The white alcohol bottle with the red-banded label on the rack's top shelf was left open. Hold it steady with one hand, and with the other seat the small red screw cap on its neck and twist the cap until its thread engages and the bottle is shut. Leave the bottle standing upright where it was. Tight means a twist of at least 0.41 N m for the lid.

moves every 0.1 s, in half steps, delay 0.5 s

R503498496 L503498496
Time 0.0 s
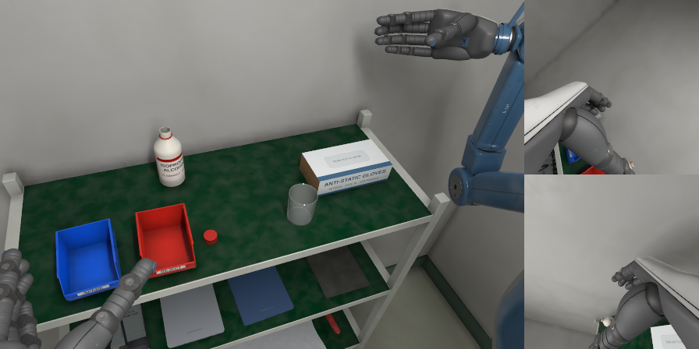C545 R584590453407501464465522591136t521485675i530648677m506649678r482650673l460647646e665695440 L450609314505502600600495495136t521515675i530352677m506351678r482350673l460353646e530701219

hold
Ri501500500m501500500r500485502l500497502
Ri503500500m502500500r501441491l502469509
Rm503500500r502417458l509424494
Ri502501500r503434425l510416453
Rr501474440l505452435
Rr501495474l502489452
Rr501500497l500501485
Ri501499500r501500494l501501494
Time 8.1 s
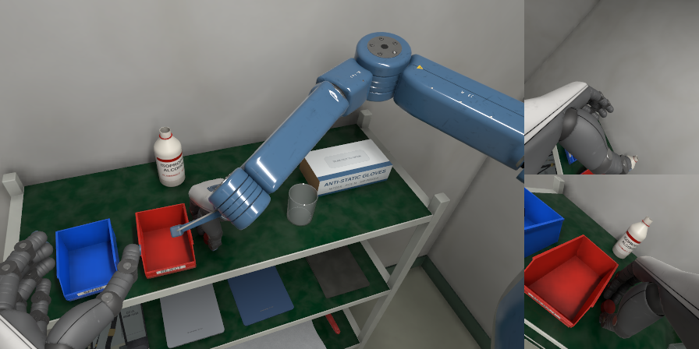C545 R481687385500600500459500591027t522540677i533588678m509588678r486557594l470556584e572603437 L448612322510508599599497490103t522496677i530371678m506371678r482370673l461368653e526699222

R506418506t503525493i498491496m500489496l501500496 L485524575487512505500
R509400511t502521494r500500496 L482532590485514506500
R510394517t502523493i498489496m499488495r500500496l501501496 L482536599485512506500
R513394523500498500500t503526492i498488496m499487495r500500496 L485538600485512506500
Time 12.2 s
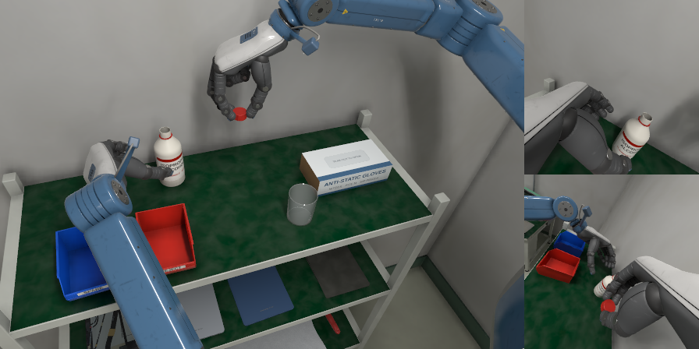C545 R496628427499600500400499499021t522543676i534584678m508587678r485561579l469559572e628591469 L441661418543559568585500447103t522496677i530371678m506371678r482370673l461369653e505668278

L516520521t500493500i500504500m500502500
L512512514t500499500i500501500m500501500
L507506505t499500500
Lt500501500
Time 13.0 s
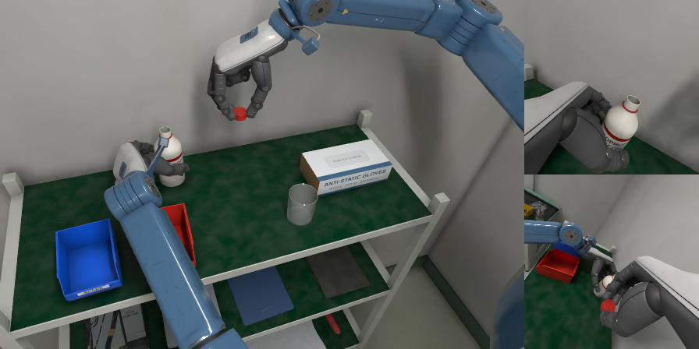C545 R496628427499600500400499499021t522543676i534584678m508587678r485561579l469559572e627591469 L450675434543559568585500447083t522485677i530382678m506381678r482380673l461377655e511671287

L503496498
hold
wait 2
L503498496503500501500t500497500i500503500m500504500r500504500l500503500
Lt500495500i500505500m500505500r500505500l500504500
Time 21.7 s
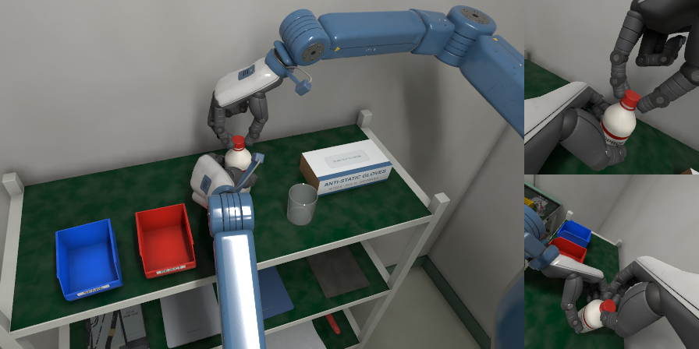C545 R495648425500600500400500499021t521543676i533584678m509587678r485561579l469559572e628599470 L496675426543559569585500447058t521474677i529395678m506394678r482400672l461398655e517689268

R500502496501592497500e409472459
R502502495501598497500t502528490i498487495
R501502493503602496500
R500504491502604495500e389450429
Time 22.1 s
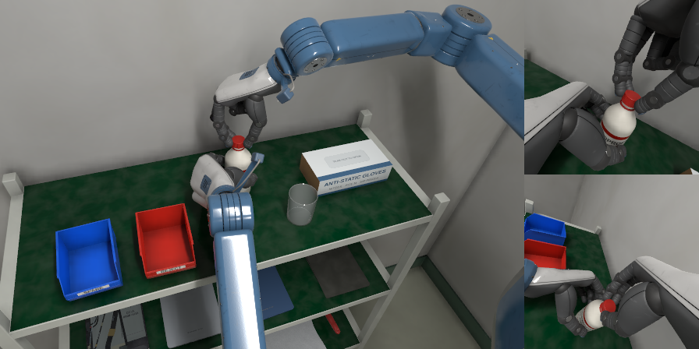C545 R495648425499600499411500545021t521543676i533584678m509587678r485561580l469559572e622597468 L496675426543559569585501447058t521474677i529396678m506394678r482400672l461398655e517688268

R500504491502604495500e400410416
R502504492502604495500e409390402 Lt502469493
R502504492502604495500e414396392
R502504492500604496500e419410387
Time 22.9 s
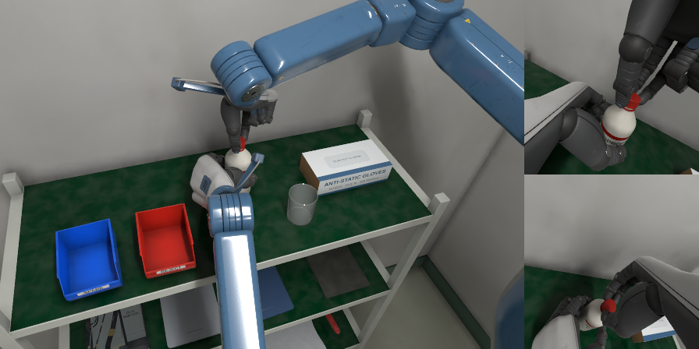C545 R495648426498600500533501594021t520544676i534584677m509588678r485561580l469559572e588572443 L496675426543559569585501447058t521475677i529396678m506395678r482400672l461398655e517689268

R503504498497604499500e459542480
R505502497497600499500
R504502495497570499500
hold
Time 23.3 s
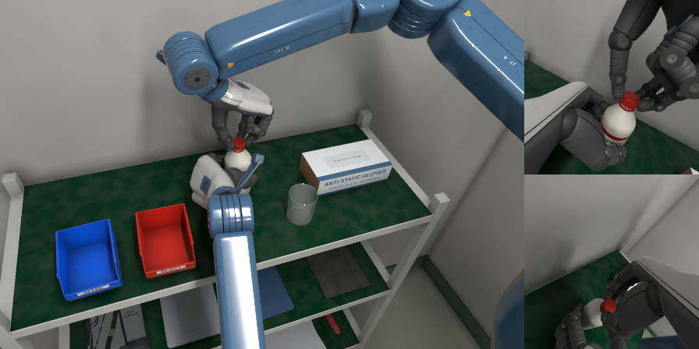C545 R495648425499600501588500547021t520543676i534584677m509588678r485561580l469559572e577565428 L495675426543558569585501447058t521475677i529396678m506395678r482400672l461398655e517689268

hold
R501502493498500501500
hold
R502502495t503524493i498489496m499487495 Lt503469493m500509498
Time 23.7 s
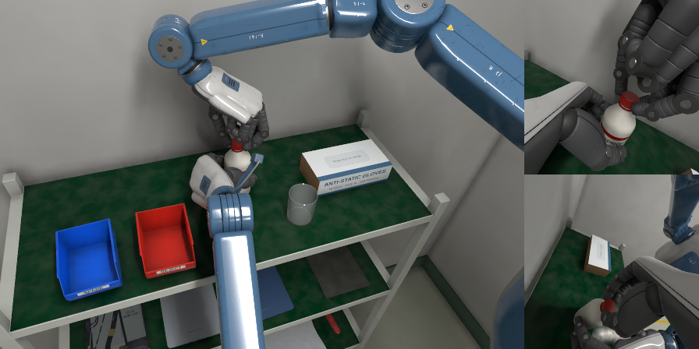C545 R495648426500600501598500483021t520543676i534584677m509588678r485561579l469559572e573570427 L495675426543558569585501447058t521475677i529396678m506395678r482400672l461398655e517689268

Rt501510497i499495498m500495498
R503500496500498500500t500499500i499500500m501500500
R502500495500496500500i500501500m500501500
R503498494500496500500
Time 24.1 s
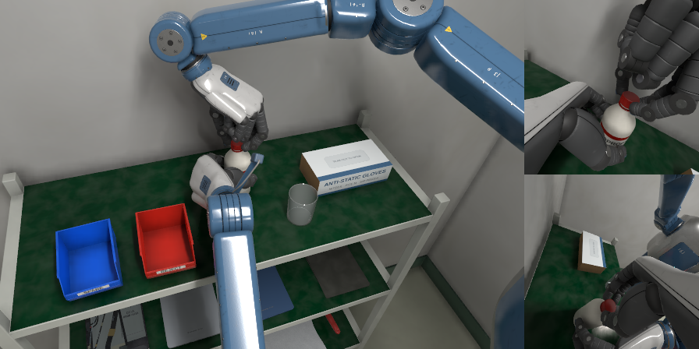C545 R495648426500600500598500480021t520543676i534584677m509588678r485561579l469559572e573571428 L495675426543559569585501447058t521475677i529396678m506395678r482400672l461398655e517689268

R503498494500496500500t499500500i500501500m500501500e485506485
Rt499499500i500502500m500502500
R502500495t500495500i499507500m500507500r500499502l500499502
R499504494500496500500t500490500i500513500m500509500r501496505l501498505
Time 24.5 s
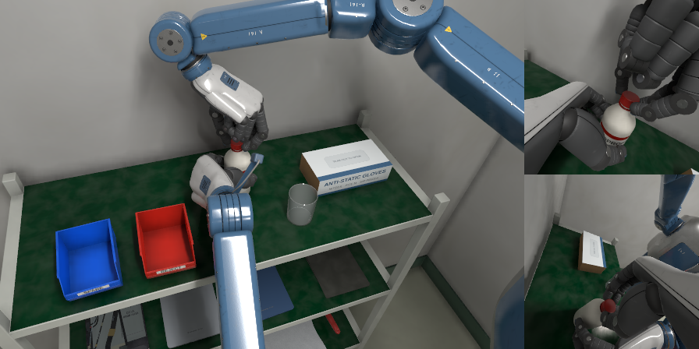C545 R495648426500600500598500481025t521541676i534586678m510589678r485561579l469559572e573571427 L495675426543559569585501447058t521475677i529396678m505395678r482400672l461398655e517689268

R499506494500464500500t501492500i499515500m500508500r500497509l502496506
R502502495500424500500t501497500i500507500r500499506l501498507
R502496495501398502500i499500500r500500503e506468485
R502494495503390501500i500497500r500500503l500501504
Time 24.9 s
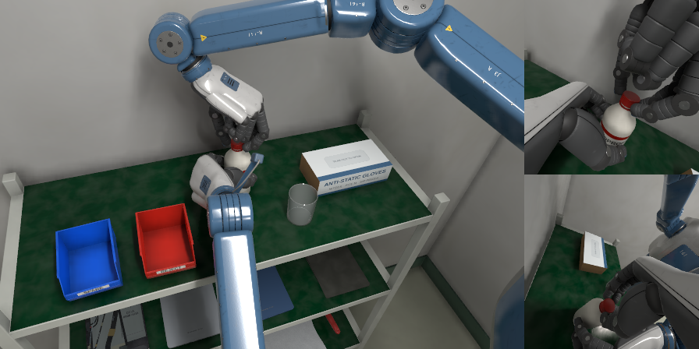C545 R495648426500600500599500483031t520539676i534590678m510592678r485561580l469559573e573570427 L495675426543559569585501447058t522475677i529396678m505395678r482400672l461398655e517689268

R504494495504388500500m499500500r500500503l501500503
R503496496503390501500r500500503
R502496499503390501500r500500503l501499501e553468533
R502496499503390501500
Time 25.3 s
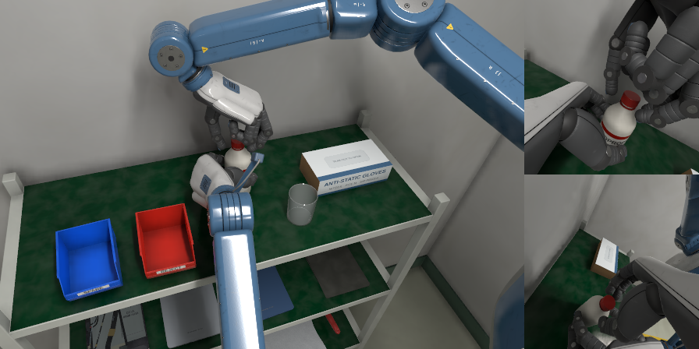C545 R494650425499600499596501528047t521532676i534602678m510600678r486558588l469556581e574566426 L495675427543559569585500447058t522475677i529396678m505395678r482400672l461398655e517689268

R503494498503390501500
R503494498501390502500e585492562
R503494498500390504500
R505496497500394504500
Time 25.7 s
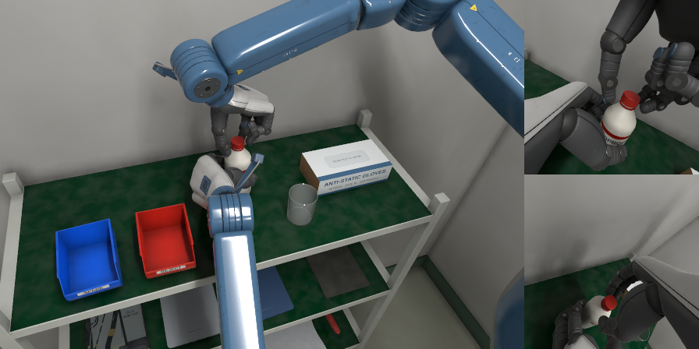C545 R494649425500600499547501588046t521532676i534600678m509600678r486557592l470556584e584557431 L496675426543559569585500447058t522475677i529396678m505395678r482400672l461398655e517689268

R505496497500426504500
hold
R499496494499494503500
R498498492 Lt500469493i500517496
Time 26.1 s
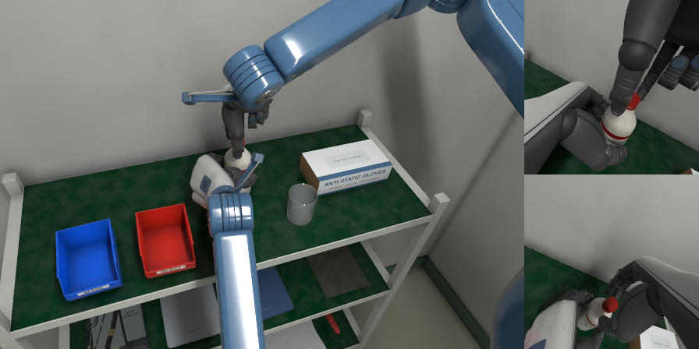C545 R494649425501600500470500595046t521532676i534600678m509600678r486557593l470555584e602554443 L496675426543559569585500447058t522475677i529396678m505395678r482400672l461398655e517689268

L499498494
R503498498m500499500
R507498505t500504500i500496500m500495500 L503498498
R510498510
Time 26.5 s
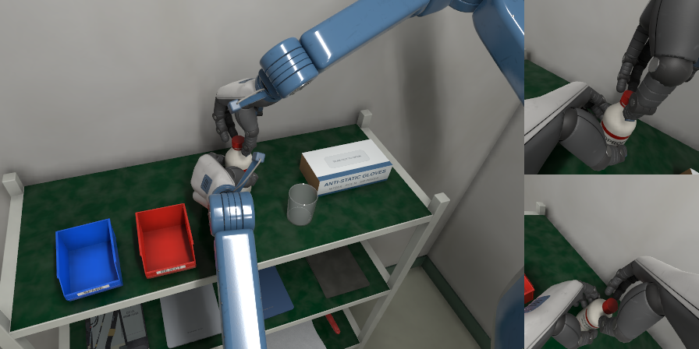C545 R495649425500600500440500580046t521532676i534600678m509600678r486557593l470555584e612557450 L496675427543559569585501447058t522475677i529396678m505395678r482400672l461398655e517689268

R508498507t500504500i500496500m500495500
Rt500503500i500496500m500495500
Rt500503500i500496500m500495500
Rt500503500i500496500m500495500
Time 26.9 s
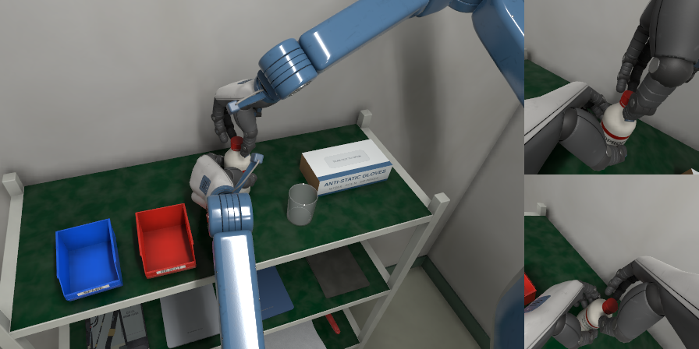C545 R495649425500600500440500580044t521533676i534599678m509598678r486557593l470555584e612558451 L495675426543559569585500447058t522475677i529396678m505395678r482400672l461398655e517689268

Rt500503500i500496500m500495500
Rt500503500i500496500m500495500
Rt500504500i500496500m500495500
Rt500499500i500496500m500500499
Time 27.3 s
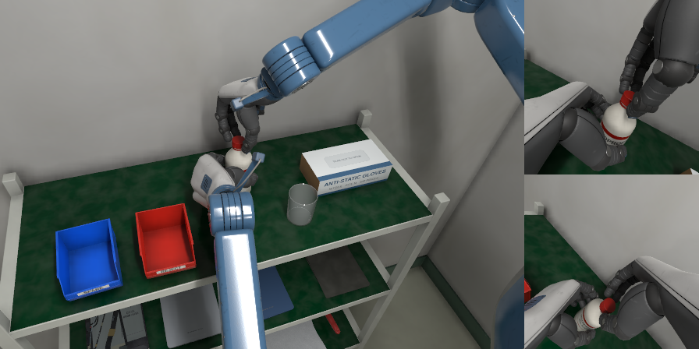C545 R496649427500600500440500580033t522538676i534593678m509591678r486557593l470555584e613558451 L496675427543559569585501447058t522475677i529396678m505395678r482400672l461398655e517689268

Ri500498500
Rt500510498i499497499m500494498r500500499
R502504495t501520495i498492497m500489497r500500496l500501497
R502512495500502500500l501501496e486504496
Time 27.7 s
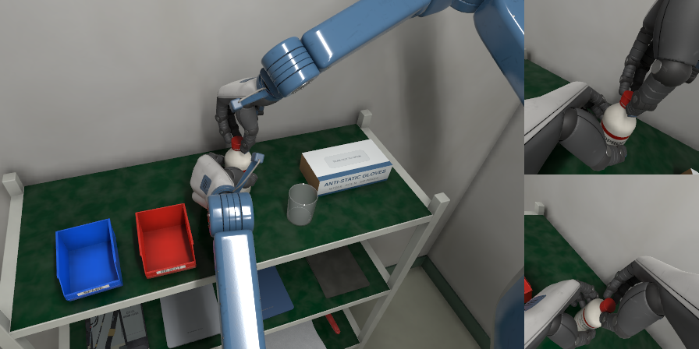C545 R495649427500600500440500580025t522541677i534588678m509586679r486557593l470555584e613558451 L496675427543559569585500447058t522475677i530396678m505395678r482400672l461398655e517689268

R503514496500532500500t502520494i499491497m500490496r500500496l501501496e457496476
R501512497499570498500t502523493i499490497m499489495r500500496l501501496e420490451
R497512495499594498500t503526492i498489496m499487494r500500496e397494434
R497512495499602498500t503529491i498488496m499486494r500501496l500501497e395504431
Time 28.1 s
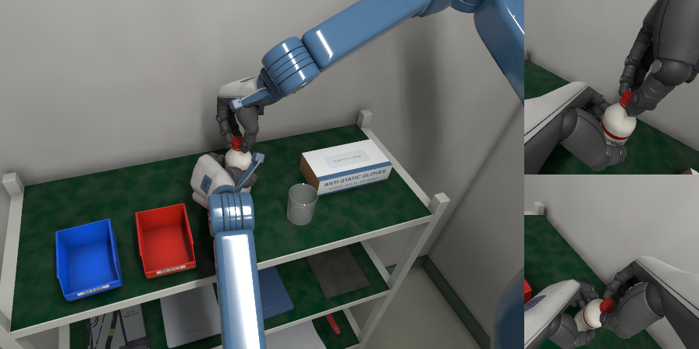C545 R496649427500600500440500580022t521542676i533586678m509585678r486557592l470555583e613558451 L496675427543559569585501447058t522475677i530396678m505395678r482400672l461398655e517689268

R500512496501602497500r500501496l500501497e398516433
R501512497500602496500r499501496l500501497e403528437
R501512497500602496500r499501497l500501497e409538443
R501512497500600496500e418546452
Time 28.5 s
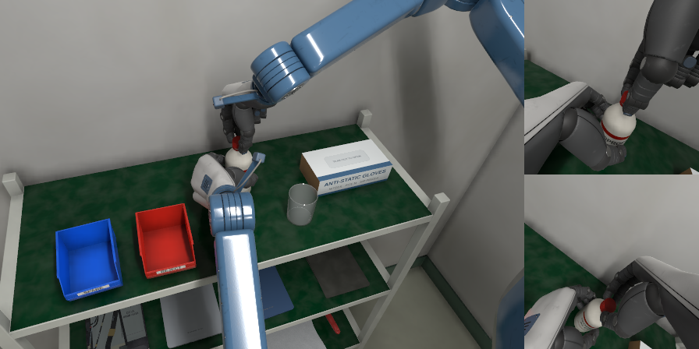C545 R496650427499600499477500597021t521542676i533585677m508584677r486557586l470557578e602555444 L496675427543559569585501447058t521474676i530396678m505394678r482400672l461398655e517688268

R501512497500600496500r500502498l500501498e427554460
R501512497498598497500t510528491e437556469
R503510496499570498500e458546482
R503510496499532498500t517528492i497492497m499483493r499502499e474530490
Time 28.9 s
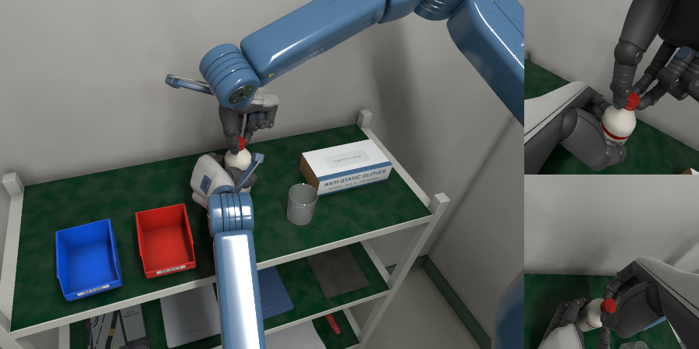C545 R496650427498600500548501587021t518542676i534584677m508585677r486558581l469558574e586558432 L496675426543559569585500447058t521474676i530396678m505394678r482400672l461398655e517688269

hold
Rt520528492m499481492
R503510496500504500500
R501510497500524500500t522528491 Lt503470494m501511497r500503500
